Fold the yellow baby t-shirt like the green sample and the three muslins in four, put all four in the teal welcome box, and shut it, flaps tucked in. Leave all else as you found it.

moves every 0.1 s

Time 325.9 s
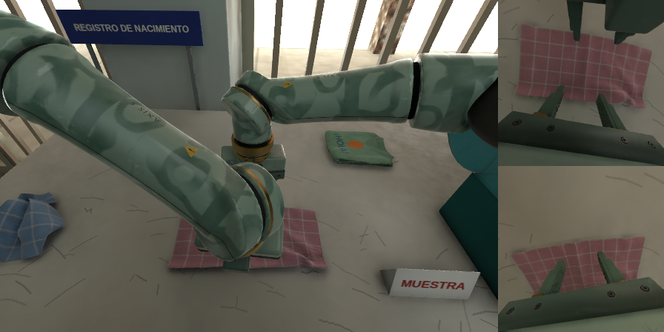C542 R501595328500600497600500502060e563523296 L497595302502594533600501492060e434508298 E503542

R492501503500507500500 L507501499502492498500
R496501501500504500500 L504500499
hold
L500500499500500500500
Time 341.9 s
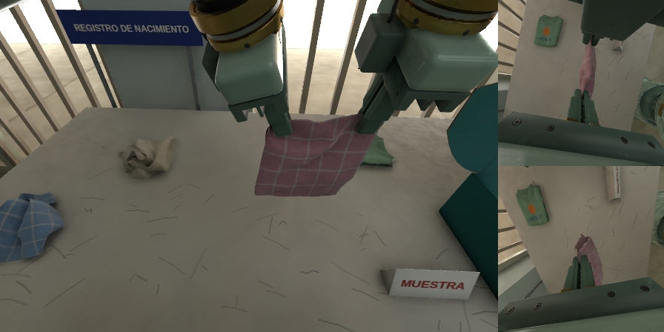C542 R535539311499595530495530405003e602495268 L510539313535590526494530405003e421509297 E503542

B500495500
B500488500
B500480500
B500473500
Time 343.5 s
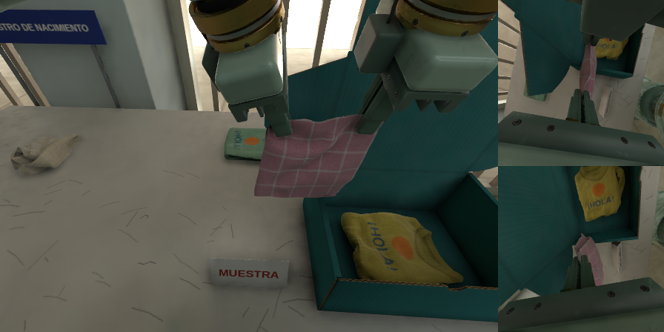C542 R535539311499595530495530405003e598495268 L510539313535590526494530405003e417509297 E503542

B499442500
B500445500
B500450499
B500455499
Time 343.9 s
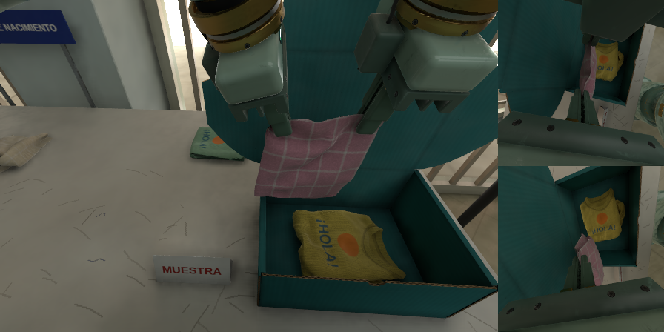C542 R535539311499595530495530405003e599495268 L510539313535590526494530405003e418509297 E503542

B500460500
B499466500
B499473500
B500480500
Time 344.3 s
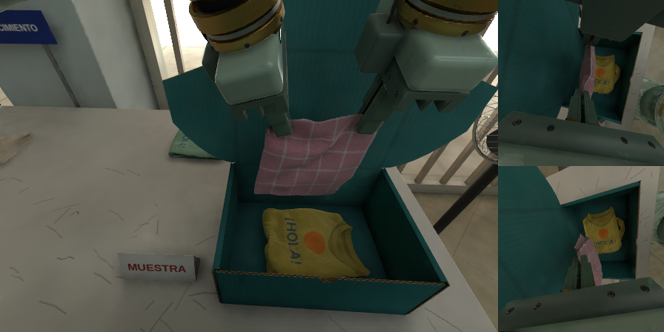C542 R535539311499595530495530405003e600495268 L510539313535590526494530405003e419509297 E503542

B500487500
hold
hold
hold
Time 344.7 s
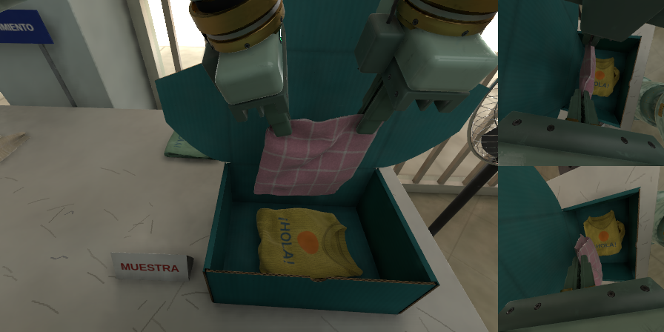C542 R535539311499595530495530405003e602495268 L510539313535590526494530405003e421509297 E503542

hold
hold
hold
hold
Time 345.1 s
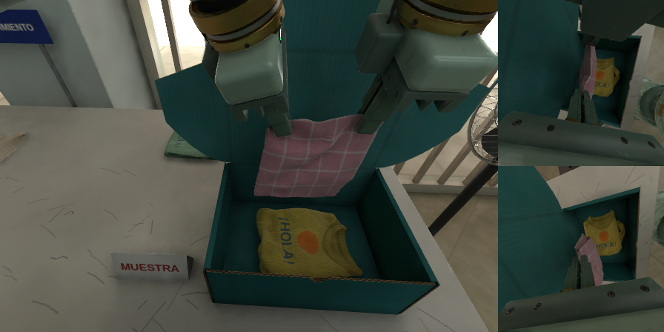C542 R535539311499595530495530405003e602495268 L510539313535590526494530405003e421509297 E503542

hold
hold
hold
R500503502502500500500 L500503502502500500500
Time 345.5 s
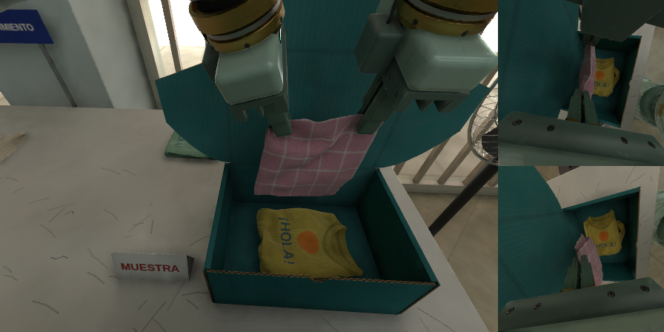C542 R535539311499595530495530405003e602495268 L510539313535590527494531405003e421509297 E503542

R500508504504500501500 L500507504504500500500
R500512507505499501500 L500512507505500501500
R500514509507499501500 L499515508506499501500
R500516509508499502500 L499515508507499501500
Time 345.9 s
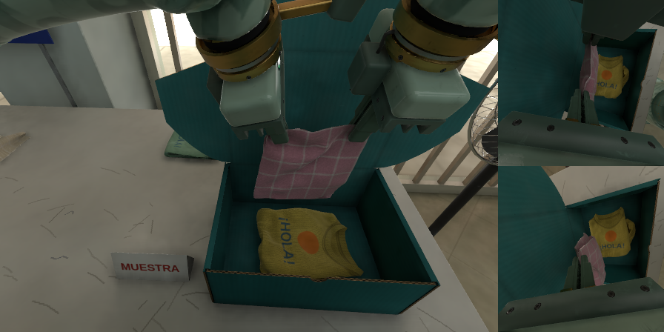C542 R535545315497592538495538408003e603498269 L509545316534588534495538408003e420511298 E503542

R500516508508499502500 L499515508508500501500
R500516508507500501500 L500516508508500501500
R500516508507500501500 L500517508507499500500
R499516507508499501500 L500517507507499500500
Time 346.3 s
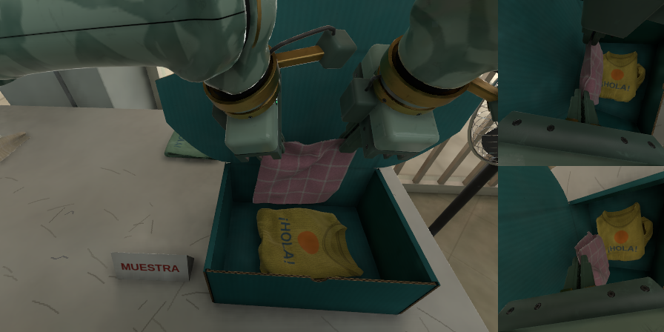C542 R535552319495588548495548412003e606503271 L509553320533583544495548412003e420516300 E503542

R500517506508499502500 L500517506507500501500
R501518506506499502500 L501517505506500502500
R501518506504499502500 L501518506504499502500
R500517506503498502500 L500518506503498502500
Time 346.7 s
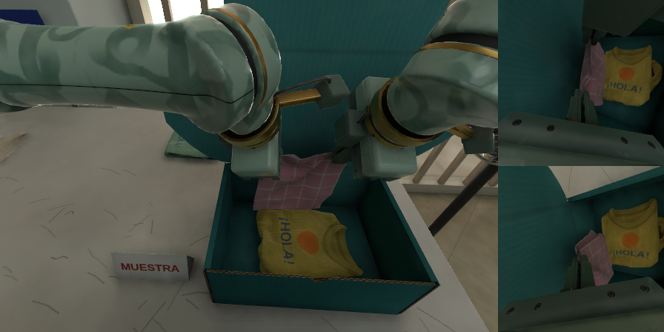C542 R535561322492583555495555416003e608509272 L510561323530581551495555416003e421520301 E503542

R500518505503498502500 L499517505503498502500
R500517502502499502500e505509501 L500516502502499502500
R500515498500499502500 L500516499500499502500
R500514492497499502500 L499514492498499501500
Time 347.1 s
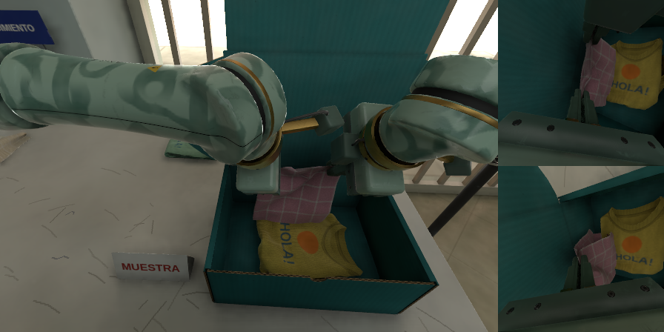C542 R535568322489582556495556417003e610514273 L510568324527581553495556417003e423524303 E503542

R499513487496499501500 L499514487496499501500
R499512484495499501500 L499512484494500501500
R499512483494500501500 L499512483494500502500
R499512484492500501500 L498512484493499502500
